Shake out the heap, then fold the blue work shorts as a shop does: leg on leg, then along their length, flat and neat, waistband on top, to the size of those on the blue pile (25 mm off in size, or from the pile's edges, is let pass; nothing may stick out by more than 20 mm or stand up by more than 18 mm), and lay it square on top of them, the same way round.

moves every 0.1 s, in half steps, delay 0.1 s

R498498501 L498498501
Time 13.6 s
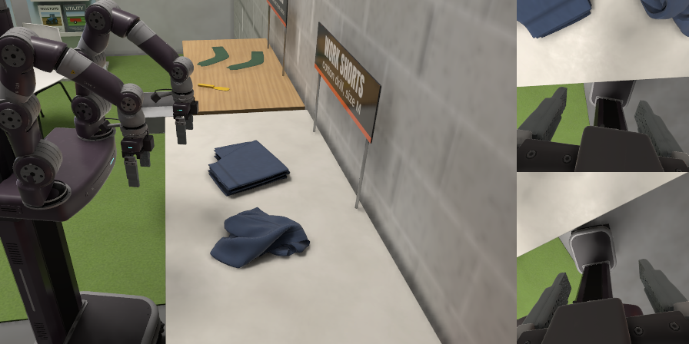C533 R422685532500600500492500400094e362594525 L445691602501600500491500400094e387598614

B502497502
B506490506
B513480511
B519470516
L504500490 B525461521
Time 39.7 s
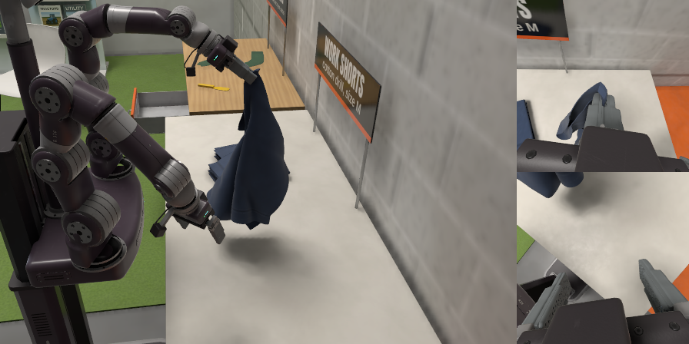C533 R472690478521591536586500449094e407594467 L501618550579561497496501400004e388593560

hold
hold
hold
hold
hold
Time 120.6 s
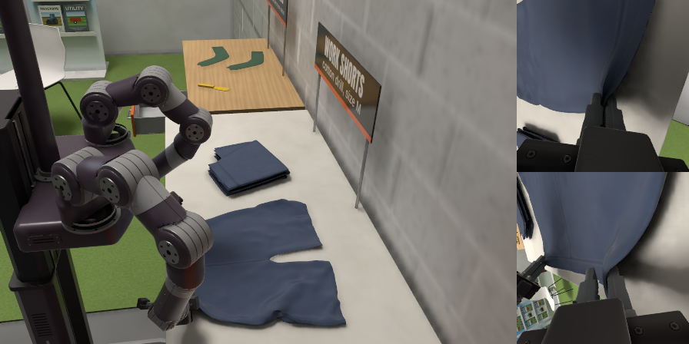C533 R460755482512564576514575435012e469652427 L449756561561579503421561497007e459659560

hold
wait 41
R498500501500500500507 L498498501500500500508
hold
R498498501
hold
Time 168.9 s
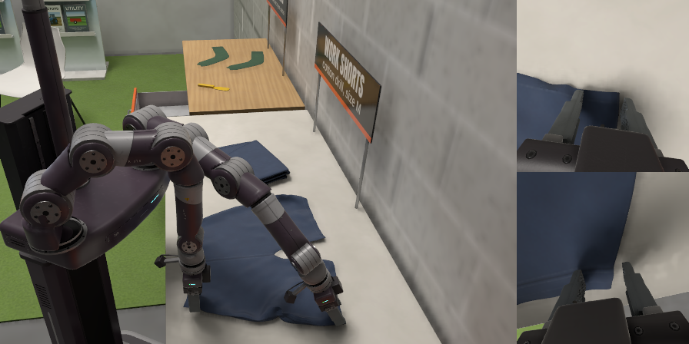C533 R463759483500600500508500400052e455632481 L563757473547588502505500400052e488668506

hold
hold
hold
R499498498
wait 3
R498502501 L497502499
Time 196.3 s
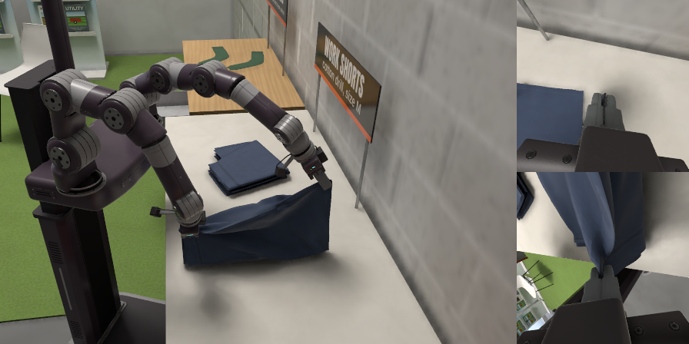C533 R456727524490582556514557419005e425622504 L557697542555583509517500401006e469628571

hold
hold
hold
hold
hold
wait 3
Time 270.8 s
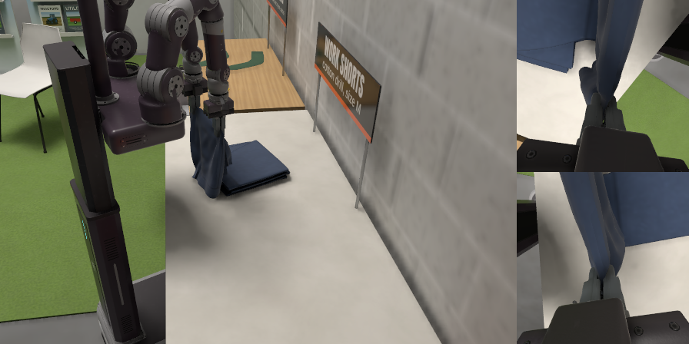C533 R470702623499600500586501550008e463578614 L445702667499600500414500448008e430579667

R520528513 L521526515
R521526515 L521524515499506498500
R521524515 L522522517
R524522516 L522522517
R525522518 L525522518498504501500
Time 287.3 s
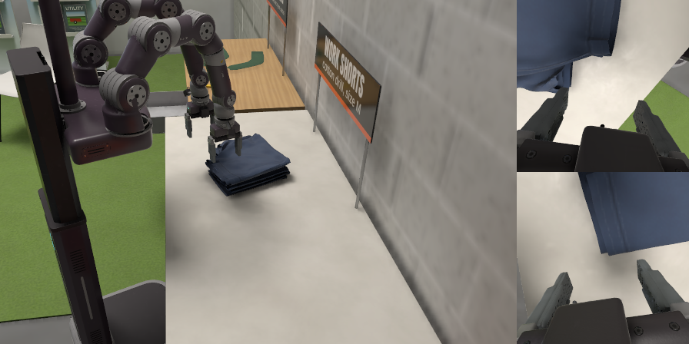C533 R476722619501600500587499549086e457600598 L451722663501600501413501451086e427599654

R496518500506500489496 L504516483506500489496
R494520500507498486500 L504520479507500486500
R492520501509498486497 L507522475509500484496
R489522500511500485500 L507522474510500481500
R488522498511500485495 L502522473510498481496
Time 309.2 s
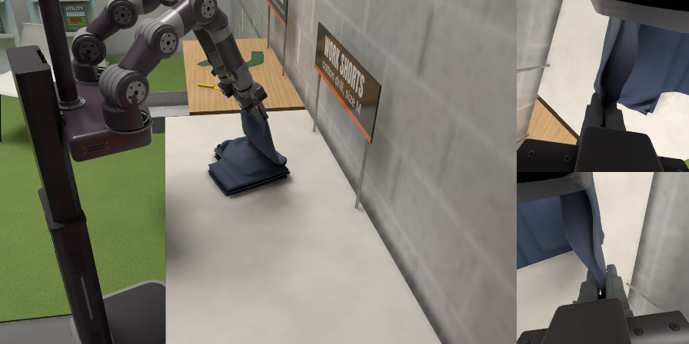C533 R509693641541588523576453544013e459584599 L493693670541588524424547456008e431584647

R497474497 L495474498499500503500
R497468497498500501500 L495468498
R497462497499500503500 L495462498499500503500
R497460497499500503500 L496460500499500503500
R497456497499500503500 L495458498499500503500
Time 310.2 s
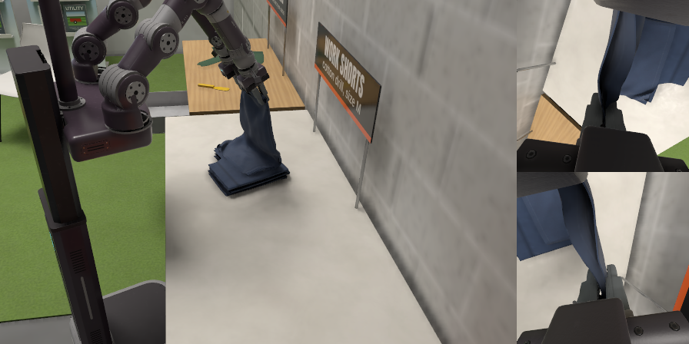C533 R509674641537590522578457545013e454572593 L492674670537590521422543455008e423572645

R497460499 L497460499
R497462497 L494462496
R491462495 L491462495
R488462492499500503500 L489462494499500503500
R486464491 L486462493
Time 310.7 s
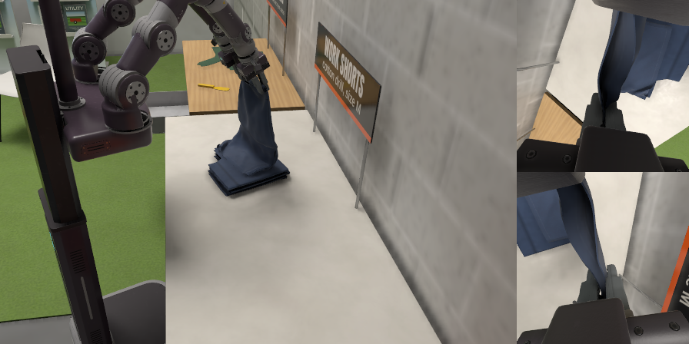C533 R508664640536591522579458545013e451567589 L492664669536591521421542455008e418567644

R486464491 L486464491
R483464490 L483464490
R481464490 L480464489
R480464489 L480464489
R480466489 L480466489
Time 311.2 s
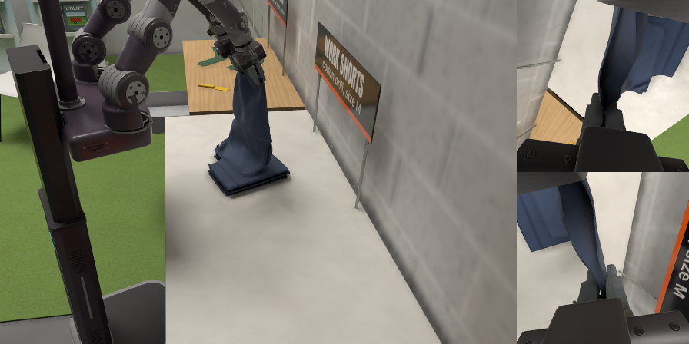C533 R505655638535591521579459546013e446562585 L488655667536591520421541454008e412562642

R480468487 L480466487
R480468487 L480468487
R478468487 L478468487
R478470487 L476468488
R474470484 L472468485
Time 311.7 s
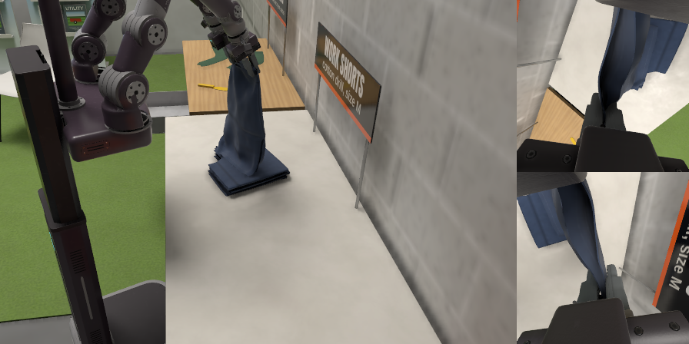C533 R500647635535591521579459546013e440557579 L483647664536591520421541454008e405557640

R472468483 L472470483
R469470482 L472472483
R472474483 L472474483
R472480483 L469478482
R472484483 L472484483
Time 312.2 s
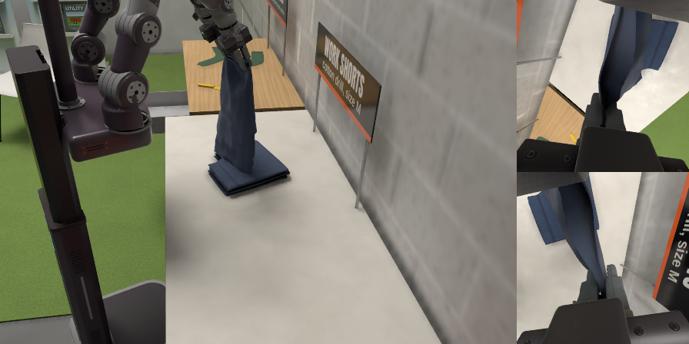C533 R493640631535591521579459546013e433552573 L476640660536591520421541454008e396552637

R472490483 L472490483
R472494483 L472492483
R470496484 L469494482
R469496482 L469496482
R468496480 L469496482
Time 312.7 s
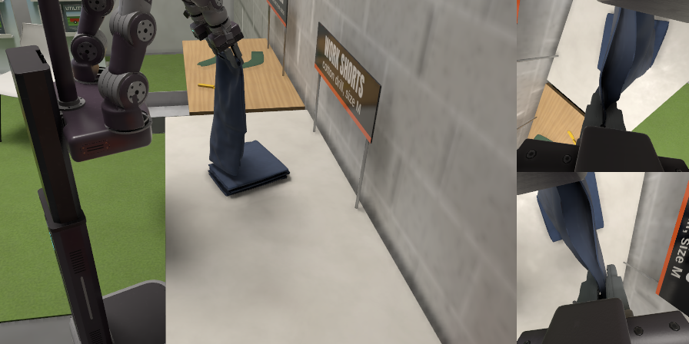C533 R486638627535591521579459546013e428550568 L469637656536591520421541454008e389550635

R468496480 L469494482
R469496482 L468496480e471500492
R470496484 L469496482
R472496483 L472496483
R472498483 L472496485
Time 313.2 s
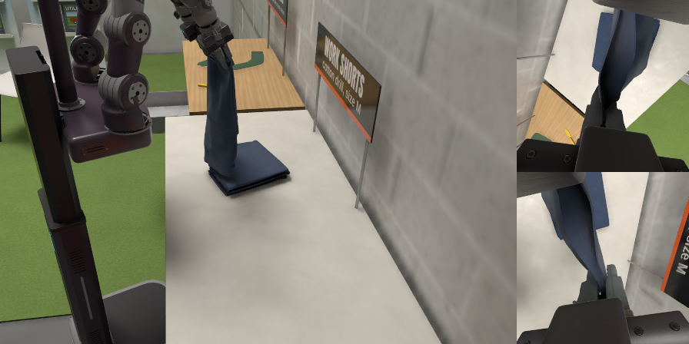C533 R478637623535591521579459546013e423549563 L462637652536591520421541454008e382549633

R475498486 L477498486
R480498489 L480498489
R486498491 L484496491
R488498492 L486498493
hold
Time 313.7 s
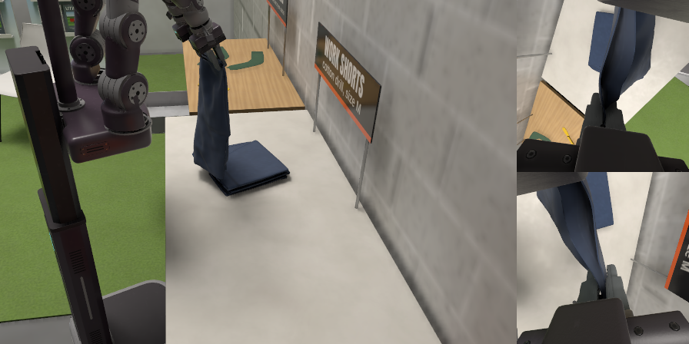C533 R473637620535591521579459546013e419548559 L456637649535591520421541454008e377548632

hold
R497498499
hold
hold
hold
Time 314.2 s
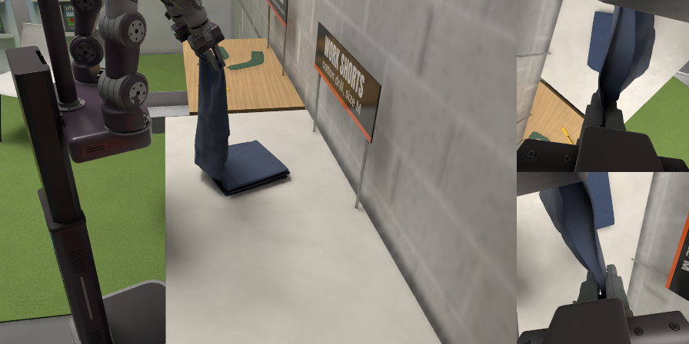C533 R472637619535591521579459546013e419548558 L456637648535591520421541454008e376548632

hold
hold
hold
hold
hold
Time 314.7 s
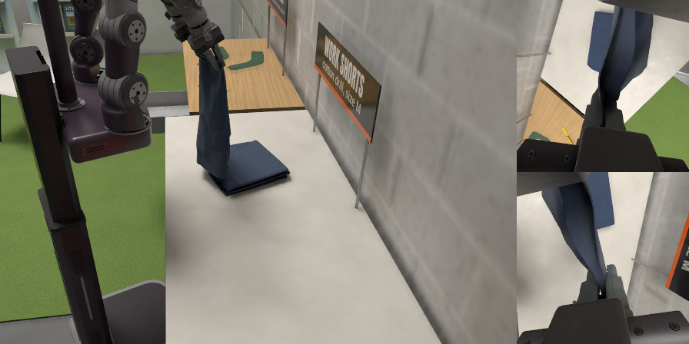C533 R472637619535591521579459546013e419548558 L456637648535591520421541454008e376548632

hold
hold
hold
hold
hold
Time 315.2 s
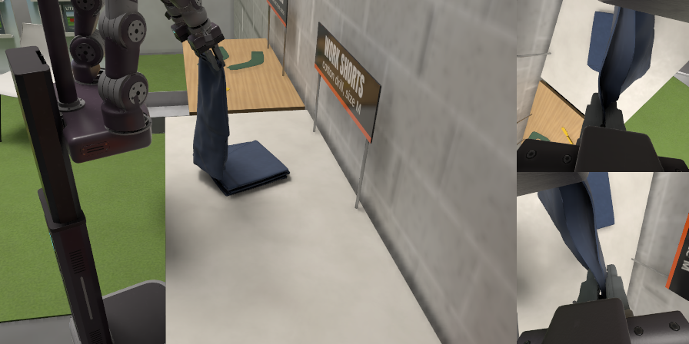C533 R472637619535591521579459546013e419548558 L456637648535591520421541454008e376548632

hold
hold
hold
hold
hold
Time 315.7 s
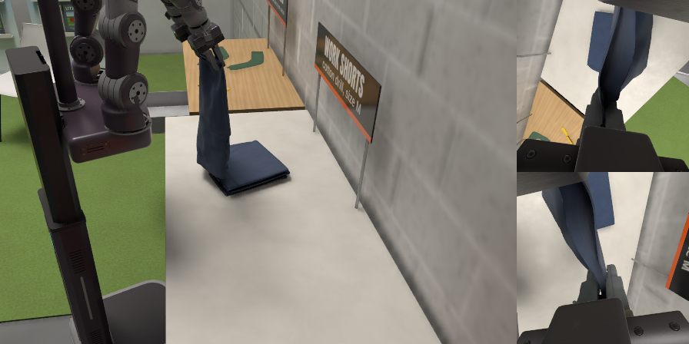C533 R472637619535591521579459546013e419548558 L456637648535591520421541454008e376548632

hold
hold
hold
hold
hold
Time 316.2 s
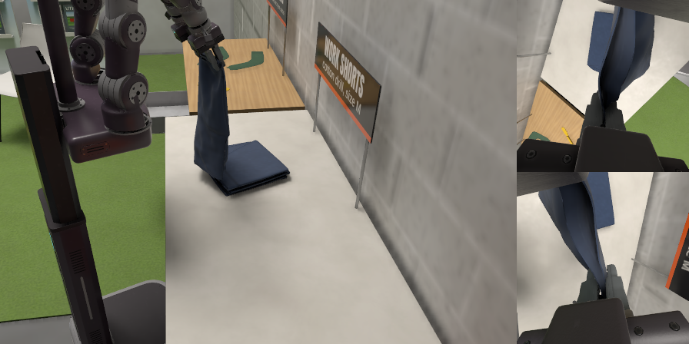C533 R472637619535591521579459546013e419548558 L456637648535591520421541454008e376548632

hold
hold
hold
hold
hold
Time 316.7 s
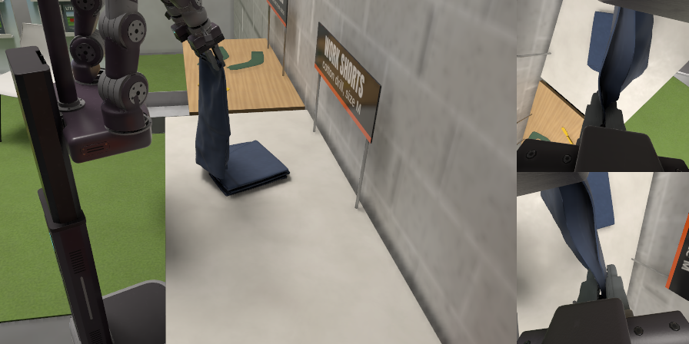C533 R472637619535591521579459546013e419548558 L456637648535591520421541454008e376548632

hold
hold
hold
hold
hold
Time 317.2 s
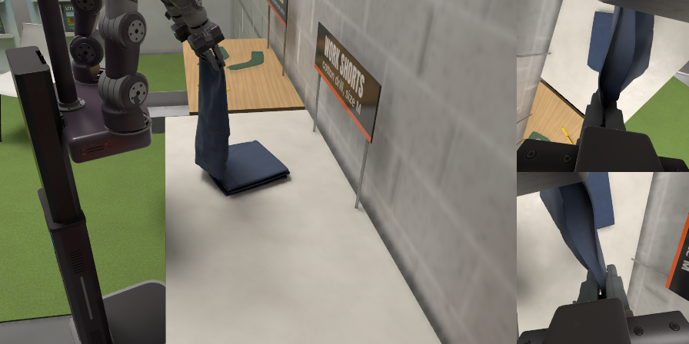C533 R472637619535591521579459546013e419548558 L456637648535591520421541454008e376548632

hold
hold
hold
hold
hold
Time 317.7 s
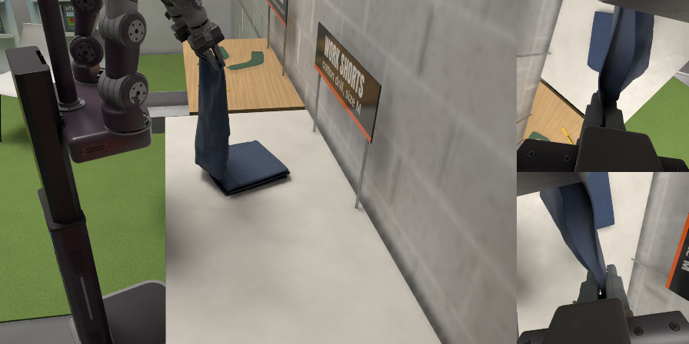C533 R472637619535591521579459546013e419548558 L456637648535591520421541454008e376548632

hold
L497496497
R492500497498500501500 L491498495499500503500
R486502493499500503500 L486502493
R480504489499500503500 L480504489499500503500
R475506486497500503500 L475504486499500503500
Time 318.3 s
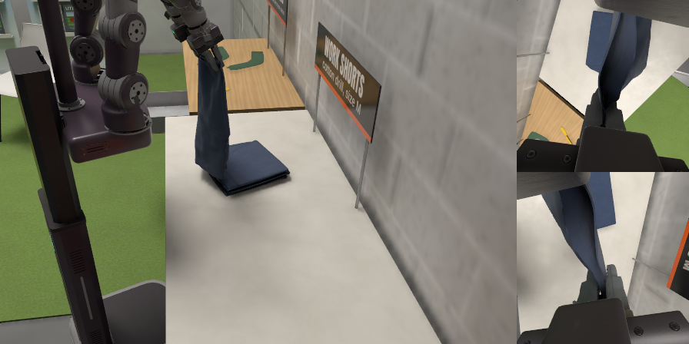C533 R471637619534592520579460546013e418548558 L454637648534592520420540454008e376548632

R473506487497500503500 L474506483497500503500
R473508487497500503500 L474508483497498503500
R475510486498500505500 L474508484498498505500
R478510487498500505500 L478508487498500505500
R481510490497500503500 L481510490498500505500
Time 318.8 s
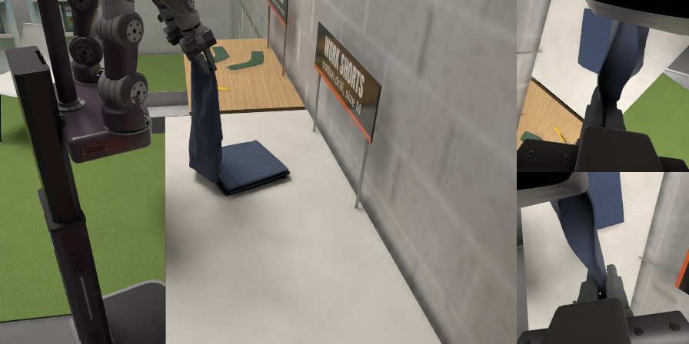C533 R465639615532593518581463547013e417547556 L448639644532593518420537453008e372547632

R486510493497500503500 L486512493
R494512496 L494512496499500503500
R499516498499500503500 L499514498497500503500
R503518501499500503500 L503516501
R503520503 L503518503
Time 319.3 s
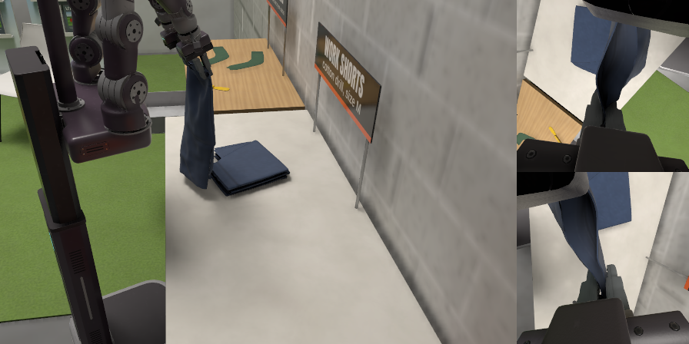C533 R462643614529594517582467547013e417547557 L446643642528594517419533452008e374547632

R503522503499500503500 L503522503499500503500
R503522503 L503522501
R505520502 L503518503
R508518503498500501500 L506516504499500503500
R509516505499500503500 L509516505
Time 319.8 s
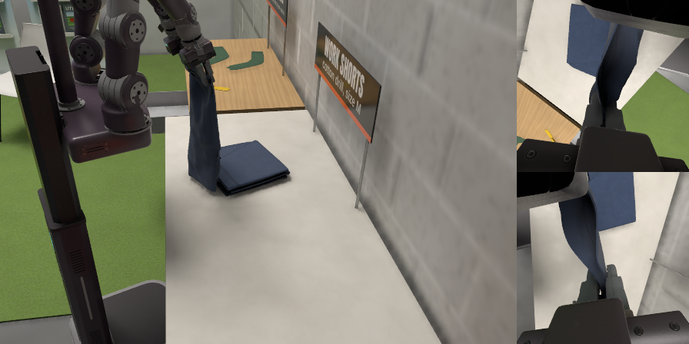C533 R464649615527595516582469548013e421548562 L447649643527595516418531452008e380548632

R512514508499500503500 L513516506499500503500
R517514510499500503500 L517514510499502503500
R522514511 L520512513499500503500
R525512514499500503500 L525510514499500503500
R528510515499500503500 L528510515499500503500
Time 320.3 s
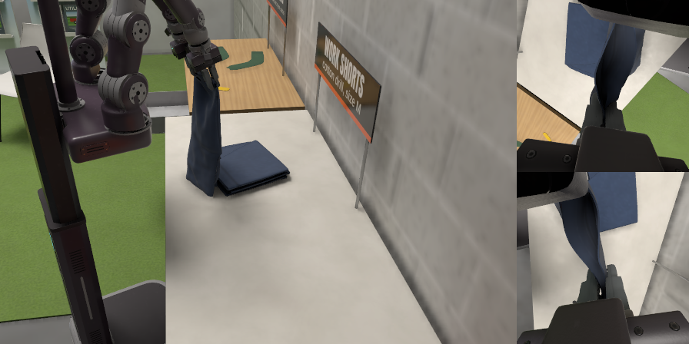C533 R468654617525596514583472548013e426550568 L451653646524596515417528452008e387550633

R528510517499500503500 L528510517498500501500
R530512516 L529510519498500501500
R531510518498500501500 L529510519
R528510515 L526510516500500500500
R514504509 L514504509500500500500
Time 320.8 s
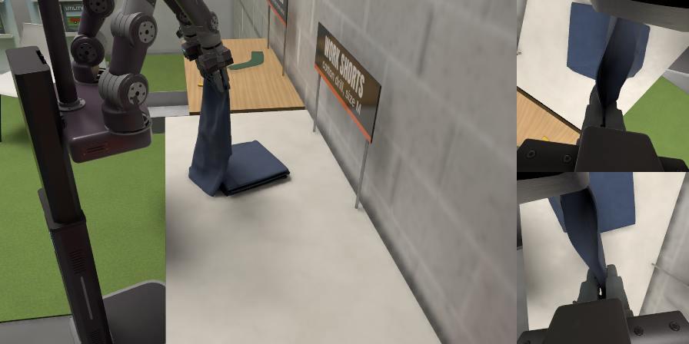C533 R476657622522597513584475549013e433554575 L460657651522597513416526451008e397553636

R503500501
L497496497
hold
hold
hold
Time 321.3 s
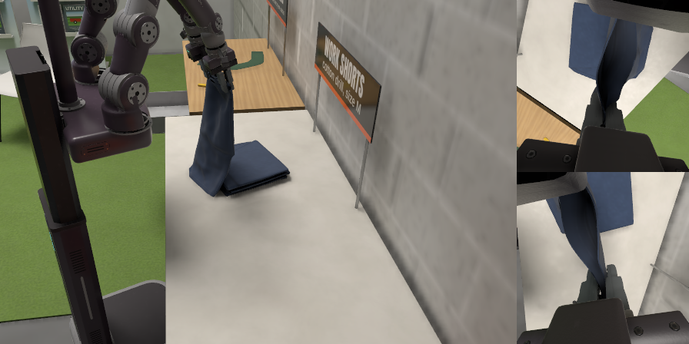C533 R478658623522597513584474549013e434554576 L462658652522597513416526451008e399554637

R512504508 L511504506
R523508514 L522508513
R528512517 L528510517
R530510516 L528510517
R528510515 L528510517
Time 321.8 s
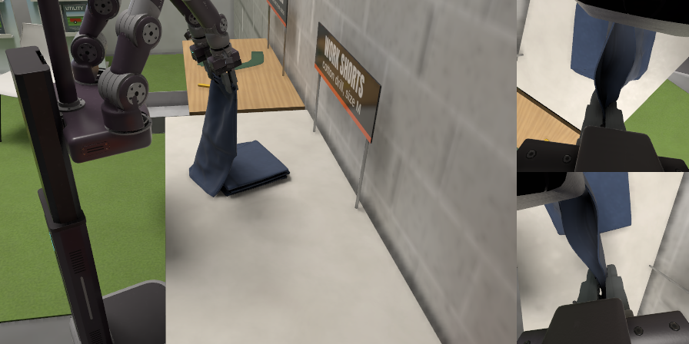C533 R483660626522597512584475549013e438557579 L466659654522597513416525451008e403556638

R528508515 L528508517
R528508517 L528508517
R531508518 L528508517
R530510516 L528510517
R528510517 L528510517
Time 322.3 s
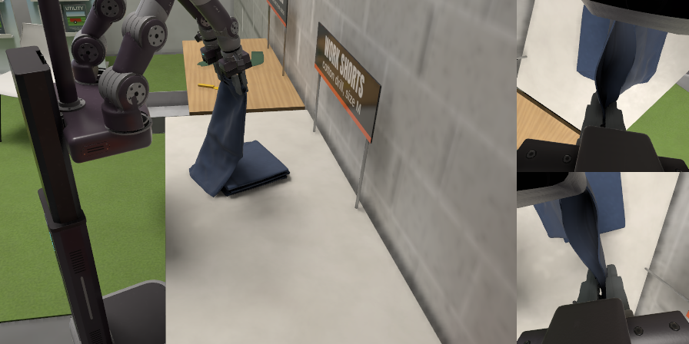C533 R491663631522597512584475549013e444561584 L474663659522597513416525451008e410561641

R528508517 L528508517
R528508517 L528508517
R528510517 L528508517
R528510517501500497500 L528510517
R531510518503500497500 L531510518501500497500
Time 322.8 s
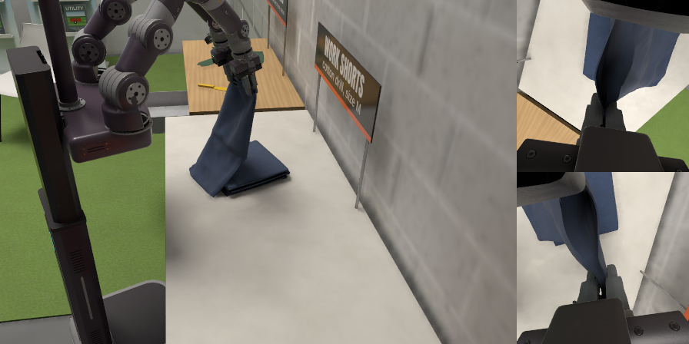C533 R499666635522597512584475549013e449567588 L482666664522597513416525451008e417566644

R533510519503500497500 L532510520
R533510519503500497500 L534510521502500495500
R533510519502500495500 L534510521502500495500
R533510519502500495500 L533510519504500494500
R533508519504500494500 L532508520
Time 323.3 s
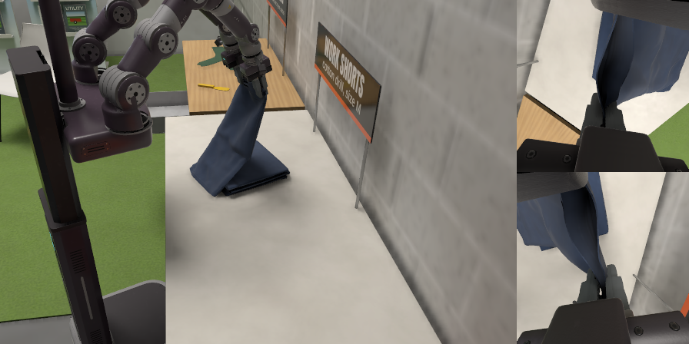C533 R508669641524596514583472548013e455573592 L492669669524596514417528452008e423573647

R531508518504500494500 L531508518502500495500
R528508517 L528506517502500495500
R525506514502502495500 L523506514504500494500
R520504511 L520504513
R514504509503500497500 L516502509
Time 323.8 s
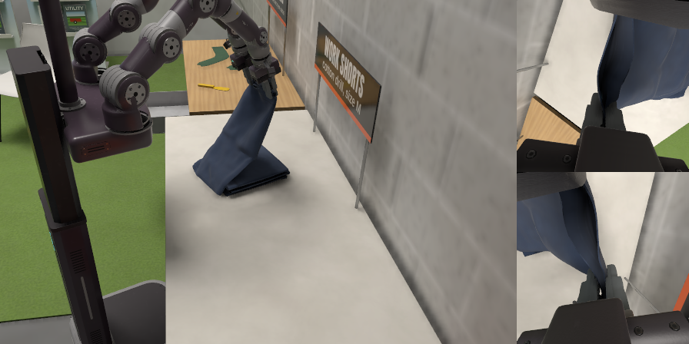C533 R517672645528595516582468547013e459579595 L500672674528595516418532452008e428579649

R511502506 L511500506501500497500
R505500502501500497500 L505500502
hold
hold
hold
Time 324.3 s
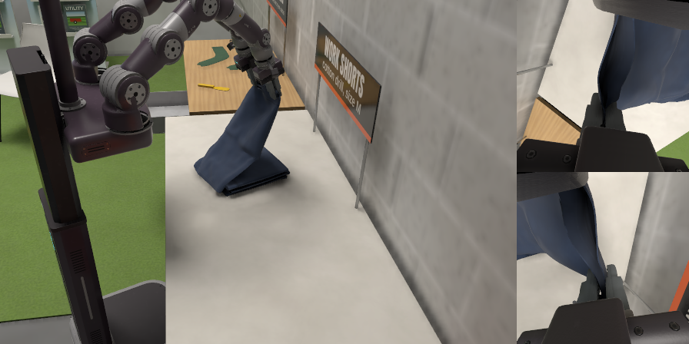C533 R520673647529594517582466547013e461582596 L503673676529594517418533453008e429582650

hold
hold
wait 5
R503496501 L501496502
R506496504 L506496504501500497500
R509498505501500497500 L509496505
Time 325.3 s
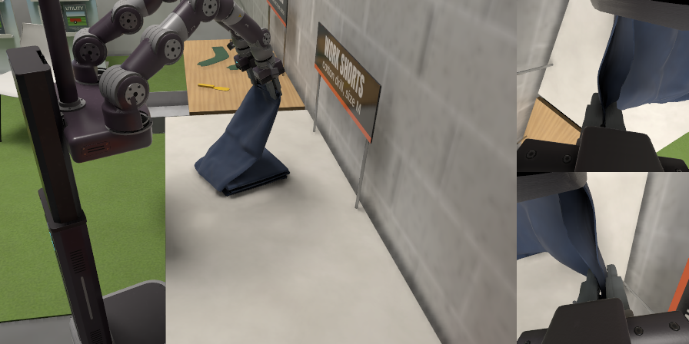C533 R520673648530594517581466547013e461582596 L503673676529594517419534453008e429582650

R511496506503500497500 L511496506503500497500
R514496507503500497500 L514496507503500497500
R516496507503500497500 L516496509502500495500
R516496509502500495500 L517496510502500495500
R519496510502500495500 L518496512502500495500
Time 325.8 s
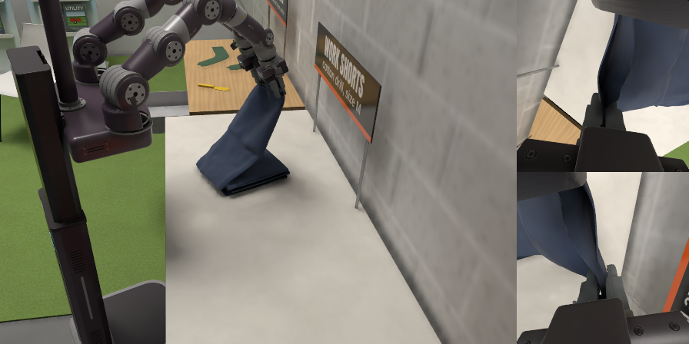C533 R524673650532593519581463546013e462584597 L508673679532593518420537453008e431584650

R520494511502500495500 L518494512503500497500
R520496511503500497500 L520494511505500496500
R520496511503500497500 L520496511504500494500
R520496511502500495500 L520496511
R519494510504500494500 L519496510502500495500
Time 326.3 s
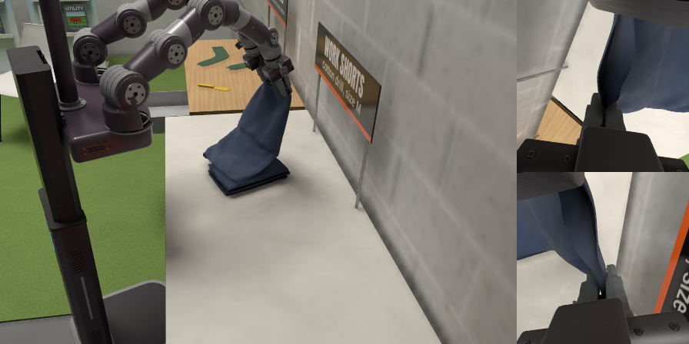C533 R530672653535592520579460546013e464588598 L513672682535591521421541454008e433588651

R517494510 L517494510504500494500
R516496509503500497500 L517494510
R514496509502500495500 L514494509502500495500
R512496508 L514494507
R509496507501500497500 L511496506503500497500
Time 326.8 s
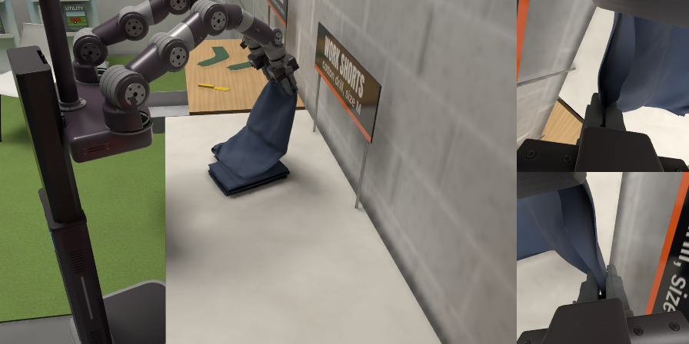C533 R535672656538590522578456545013e466592599 L518672685538590522422544455008e435592653

R509496505501500497500 L507496506
R505498502 L503496503501500497500
hold
R497496499502500499500 L500498500
R497496497
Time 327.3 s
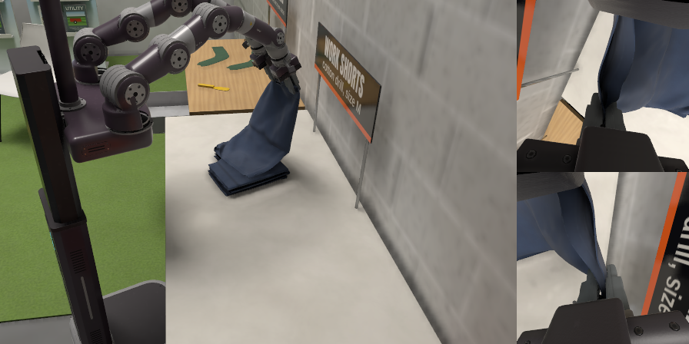C533 R537672657539589523577455545013e467595600 L520671686539589523423545455008e436594653

hold
L497496497
R497498499
hold
hold
hold
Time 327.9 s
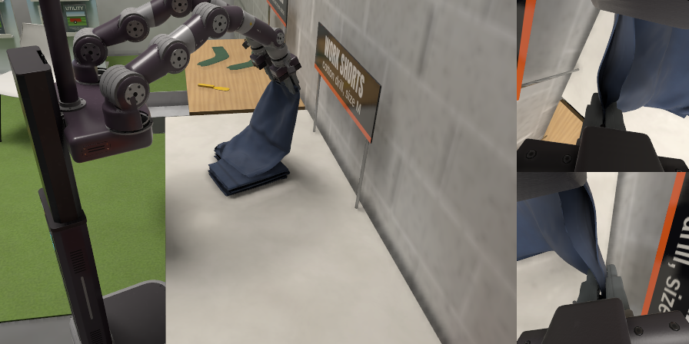C533 R537672657539589523577455544013e467594600 L521672686539589523423545455008e436594653

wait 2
R494504496 L492502497
R489510494 L489510494
R486516491 L486516493
R483520490 L483520490
R480524489 L480522489
R480526489 L480526489
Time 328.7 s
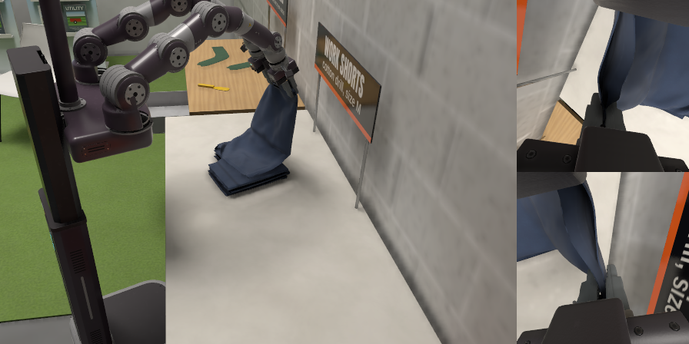C533 R535675656539589523577454544013e466593599 L518675685539589523423545455008e435593653

R478528487 L480528487
R477532486498500501500 L477530486
R477532486 L475530486
R477530486 L477530486
R475528486 L477530486
